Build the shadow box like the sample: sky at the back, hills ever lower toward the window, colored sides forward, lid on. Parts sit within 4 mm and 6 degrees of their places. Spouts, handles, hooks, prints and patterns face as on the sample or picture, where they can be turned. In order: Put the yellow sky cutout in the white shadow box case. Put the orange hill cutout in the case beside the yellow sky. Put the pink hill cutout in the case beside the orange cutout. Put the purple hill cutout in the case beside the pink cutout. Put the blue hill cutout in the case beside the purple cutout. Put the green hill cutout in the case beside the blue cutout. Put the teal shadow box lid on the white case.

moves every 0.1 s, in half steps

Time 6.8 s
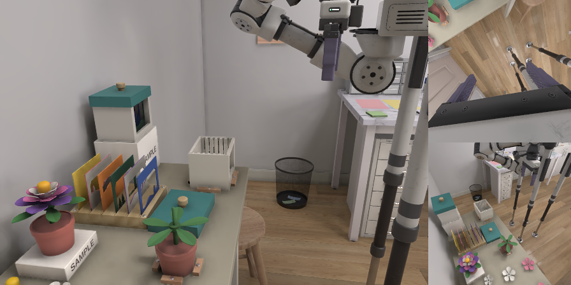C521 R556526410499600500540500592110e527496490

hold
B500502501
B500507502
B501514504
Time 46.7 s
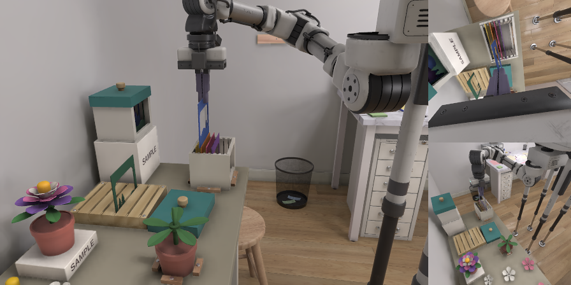C521 R494548451499600500598501481001e568509503

R556508550e586488507
R536512533e554498504
R517510515e522504502
hold
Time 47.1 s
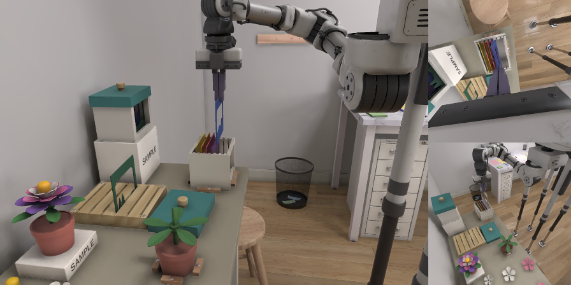C521 R504549460500600500598500481001e581509504

R500500500
hold
hold
R501512503498500499500
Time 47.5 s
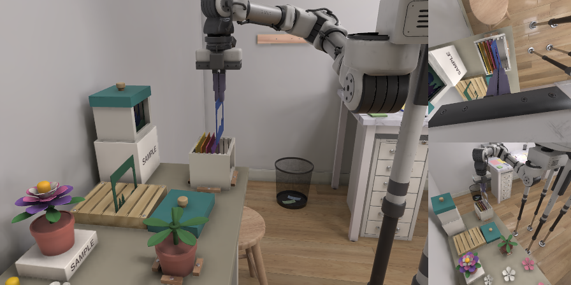C521 R504549460500600500598500481001e581508504

R501524503
R501532503
R502532501
R503534499
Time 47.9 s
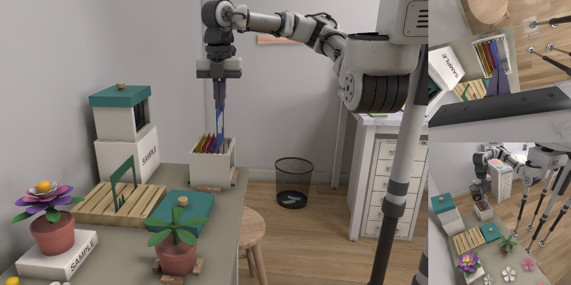C521 R505555460500600499598499481001e582511505

R500538500
R500556500
R500574500
R503582499
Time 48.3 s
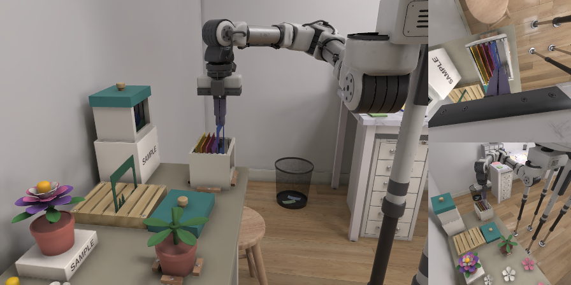C521 R505566460500600499598500481001e582517506

R502580501
R502560501
R502540501500500500510
R502520501501500498507
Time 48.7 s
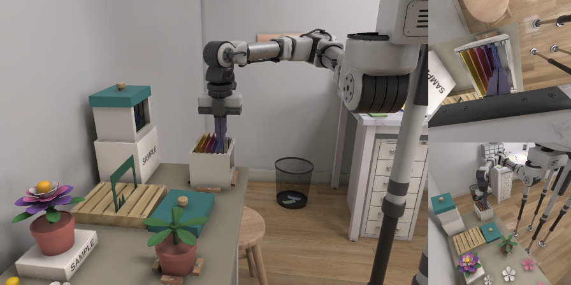C521 R505579460500600499598500481001e582523507

hold
hold
hold
hold
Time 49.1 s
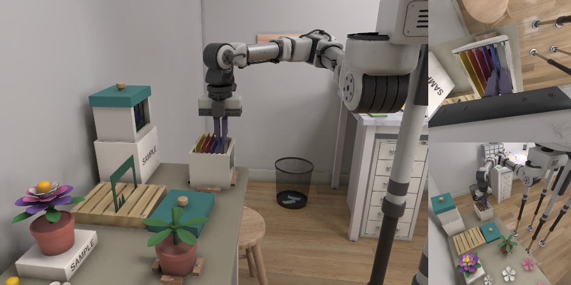C521 R505580460501600500598499481006e582523507

hold
hold
R500486500
R498472499500500500514
R488466493
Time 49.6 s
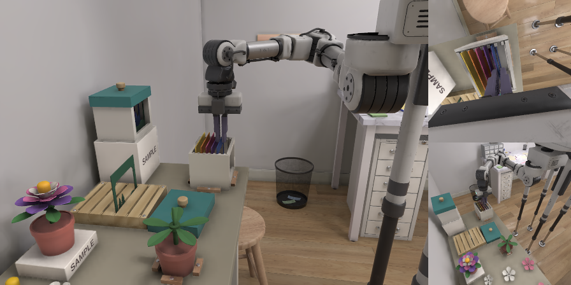C521 R505577460501600500598499481006e581522507

R473472484
R446484465
R422494451
R403500440
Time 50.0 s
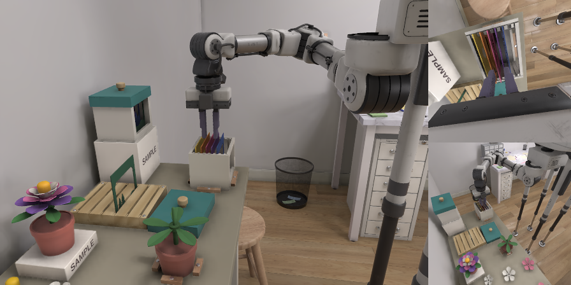C521 R495573454501600500598499481020e569519505

R393500434
R388500431
R386500430501500503500
R386500430
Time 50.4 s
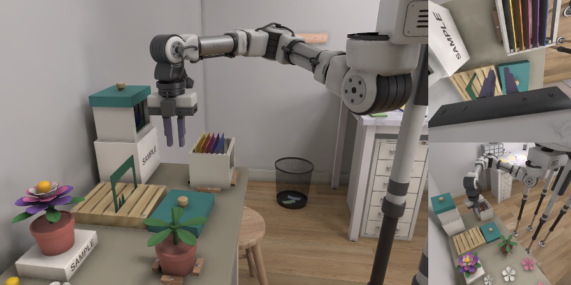C521 R473573440501600500598499481020e543517496

R389500432
R396500436
R407500442
R430500458501500503500
